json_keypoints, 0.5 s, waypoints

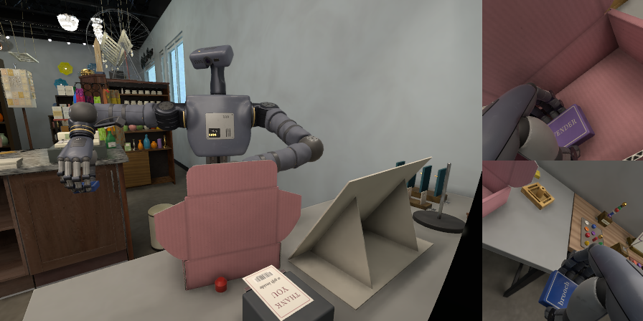R 458 -400 1057, 0 0 -100, 99 16 0, 47, tips 16 14 124, 21 76 125, 5 76 125, -12 76 121, -27 72 110. L 576 16 880, 0 0 -100, -99 -14 0, 46, tips 16 -15 125, 20 -75 125, 4 -75 126, -13 -75 121, -28 -90 109. Base. Camera 1146 -72 1262, -96 15 -21, 16 99 0
{"right": {"points": [458.0, -400.4, 1177.0, 424.7, -405.7, 1057.0, 491.0, -394.9, 1057.0], "thumb": [15.8, 13.6, 124.1], "index": [21.1, 75.6, 125.1], "middle": [4.8, 75.8, 125.3], "ring": [-12.2, 76.1, 121.4], "little": [-27.5, 72.2, 109.5]}, "left": {"points": [576.2, 15.3, 1000.1, 543.7, 11.2, 880.1, 608.7, 20.6, 880.1], "thumb": [15.6, -14.6, 124.5], "index": [20.4, -75.3, 125.3], "middle": [3.8, -75.2, 125.6], "ring": [-12.6, -75.1, 121.5], "little": [-27.7, -90.5, 108.8]}, "base": [0.0, 0.0, 0.000]}

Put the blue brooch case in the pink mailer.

{"right": {"points": [476.9, -348.8, 1164.1, 450.9, -353.0, 1044.2, 502.7, -344.4, 1044.1], "thumb": [14.8, 26.6, 123.1], "index": [20.9, 70.2, 124.3], "middle": [4.5, 72.1, 124.5], "ring": [-12.0, 74.3, 120.9], "little": [-27.4, 72.0, 109.5]}, "left": {"points": [576.5, 15.7, 1003.3, 539.6, 10.9, 883.3, 613.2, 21.6, 883.3], "thumb": [15.8, -9.6, 124.7], "index": [20.4, -79.9, 125.5], "middle": [3.7, -80.6, 125.7], "ring": [-12.6, -80.2, 121.5], "little": [-27.6, -94.9, 107.3]}}
